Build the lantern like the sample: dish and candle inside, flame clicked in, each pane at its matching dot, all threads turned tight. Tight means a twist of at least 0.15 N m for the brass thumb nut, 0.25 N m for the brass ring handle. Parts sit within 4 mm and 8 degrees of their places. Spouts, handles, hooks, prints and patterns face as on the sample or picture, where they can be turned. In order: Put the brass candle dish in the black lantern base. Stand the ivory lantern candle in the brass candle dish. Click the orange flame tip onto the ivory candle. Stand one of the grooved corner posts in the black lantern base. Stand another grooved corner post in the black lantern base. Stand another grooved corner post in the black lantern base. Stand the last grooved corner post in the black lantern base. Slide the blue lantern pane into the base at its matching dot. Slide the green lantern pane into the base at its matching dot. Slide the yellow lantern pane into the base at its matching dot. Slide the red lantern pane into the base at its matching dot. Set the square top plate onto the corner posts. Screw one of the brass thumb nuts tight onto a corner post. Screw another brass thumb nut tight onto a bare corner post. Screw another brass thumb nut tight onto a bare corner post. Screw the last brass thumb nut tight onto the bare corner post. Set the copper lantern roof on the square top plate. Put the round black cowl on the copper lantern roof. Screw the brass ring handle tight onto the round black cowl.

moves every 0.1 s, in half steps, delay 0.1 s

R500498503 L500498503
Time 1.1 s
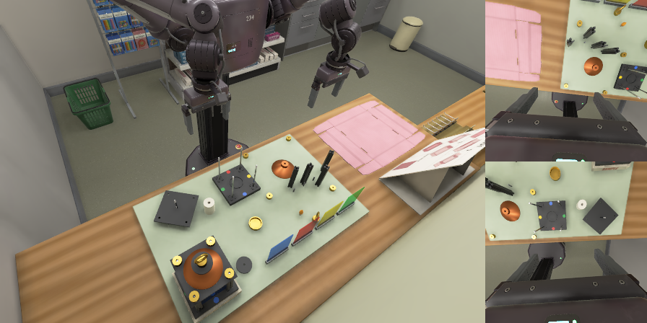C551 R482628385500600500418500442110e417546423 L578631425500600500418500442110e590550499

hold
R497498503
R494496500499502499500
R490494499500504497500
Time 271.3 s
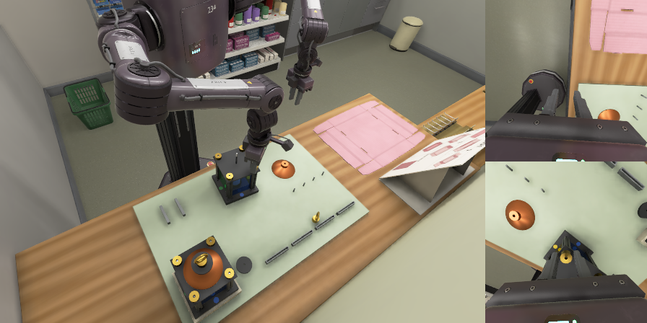C551 R520664374501600499475500403030e458569342 L565664466500600500551500414029e563568534

R497498500500386500500
R496500499500386500500e509478508
R497498500500388500500
R497498500500388500500e507472510
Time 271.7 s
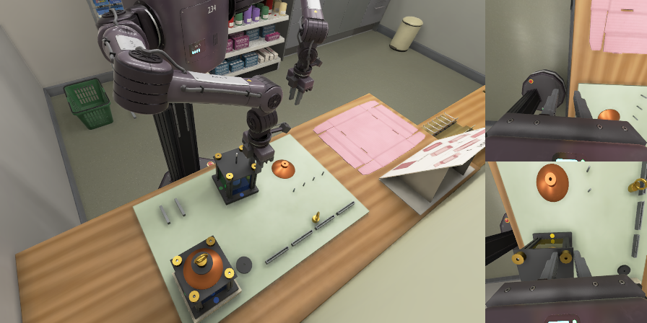C551 R520664374501600500559500419030e459563344 L565664466500600500551500414029e563568534

R497498500500388500500
R497498500500386500500
R497498500501386499500e511474514
R497500500501396499487
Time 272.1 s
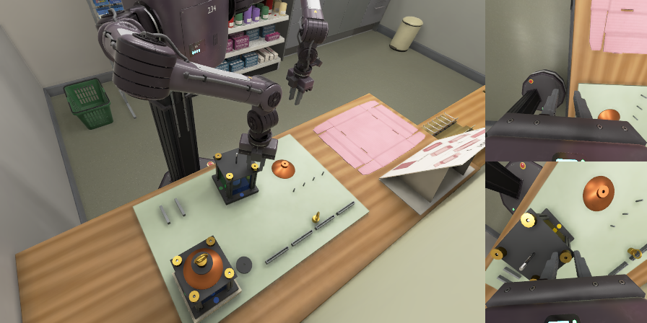C551 R520664374500600501600500493030e461558346 L565664466500600500551500414029e563568534

R497498500500436500500
R497500500500478500500
hold
hold
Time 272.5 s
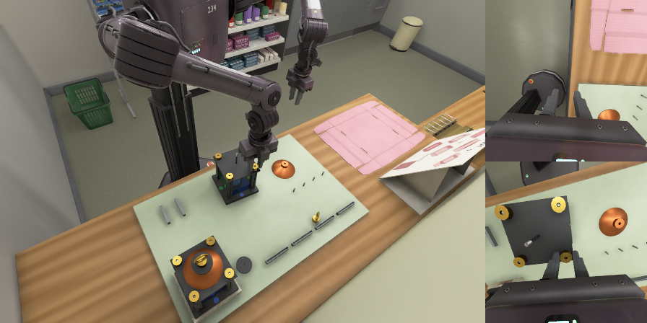C551 R520664374499600501591500542022e462554348 L565664466500600500551500414029e563568534

hold
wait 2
R499500499499548499500
R499500499499598499500e493524487
R499500499499612499500
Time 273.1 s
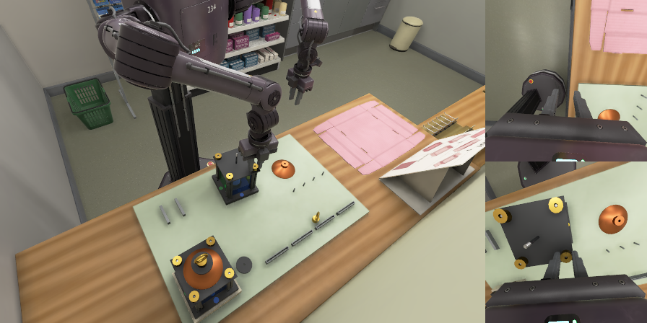C551 R520664374500600501596500528022e462555347 L565664466500600500551500414029e563568534

R499500499499612499500
R497500500499614499500e491524489
R497500500499614499500
R499500499499612499500
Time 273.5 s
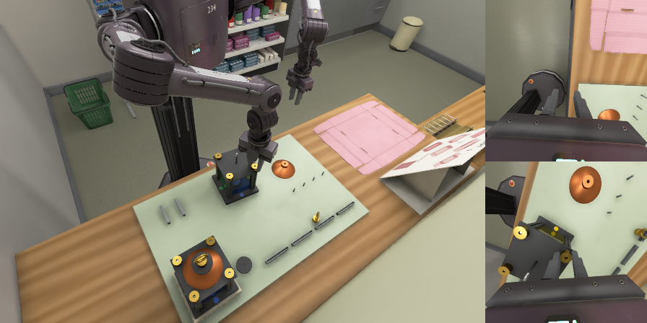C551 R520664374500600501583500444022e460561345 L565664466500600500551500414029e563568534

R499500499499612499500e496522493
R499500499499614499500
R499498499499614499500
R499498499500614500500e500520497
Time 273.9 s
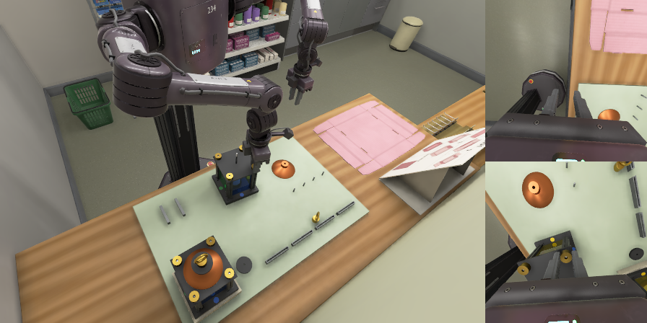C551 R520664374501600500511500401022e458566343 L565664466500600500551500414029e563568534

R499498499500606500510
R497498500500564500508
R497498500500522500500
R497500500
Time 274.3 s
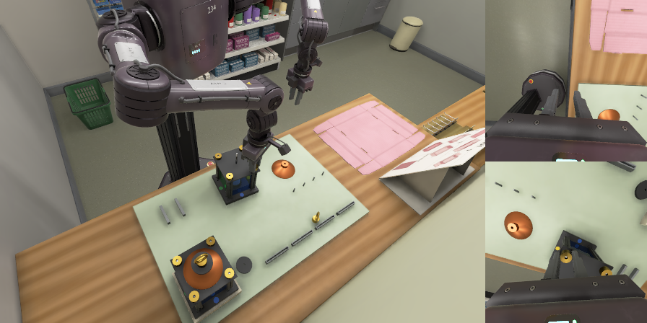C551 R520664374501600500443500418027e458570342 L565664466500600500551500414029e563568534

R497500500500490500500
R497500500500450500500
R496498501500408500500e504478504
R496498501499388499500
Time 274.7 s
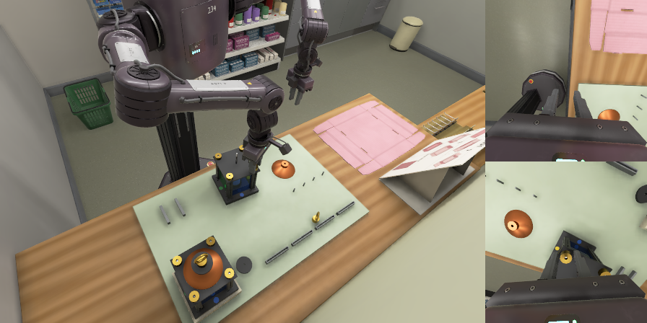C551 R520664374500600500456500410030e458570342 L565664466500600500551500414029e563568534

R497498500499384499500
R497500500500386500500e507474507
R497500500500386500500
R497498500500384500500
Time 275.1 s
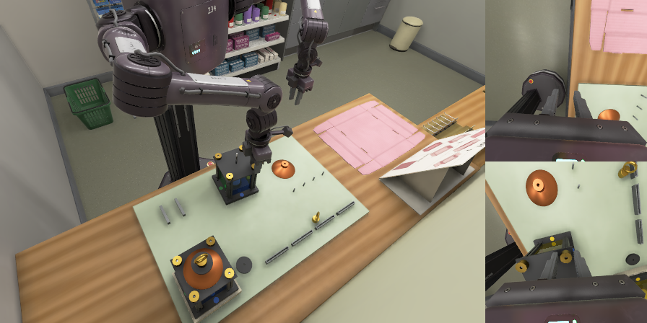C551 R520664374501600500541500409030e459564343 L565664466500600500551500414029e563568534

R497498500500384500500
R497498500500386500500e510470513
R497498500500386500500
R497498500500386500500
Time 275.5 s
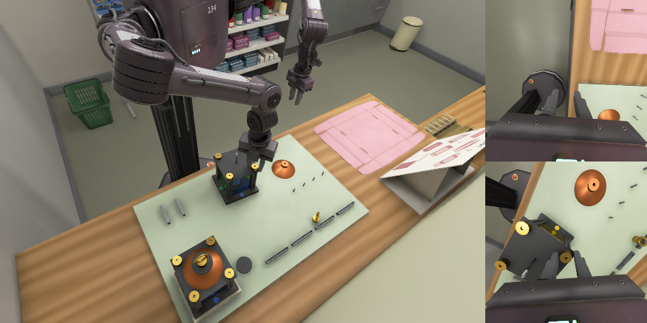C551 R520664374500600501597500474030e460559346 L565664466500600500551500414029e563568534

R497500500500386500500
R497500500500386500500e507488507
R497498500501384499500
R499498499501384499500e503498503
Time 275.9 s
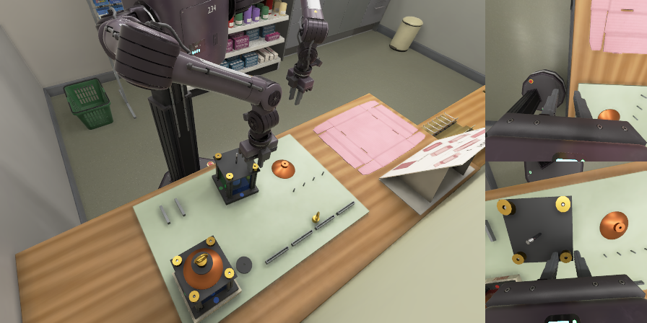C551 R520664374499600501582500558030e462554348 L565664466500600500551500414029e563568534

R497498500500386500500e504504501
R496500499500386500500e503502500
R497498500501384499500e507500504
R497500500500386500500e504500501
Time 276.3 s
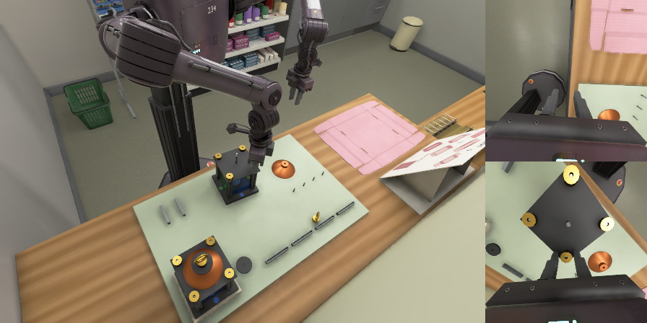C551 R520664374499600500506500600030e463553349 L565664466500600500551500414029e563568534

R497500500499386499500e503504500
R496500501500386500500e501498501
R496498501500386500500e503506500
R497498500500384500500
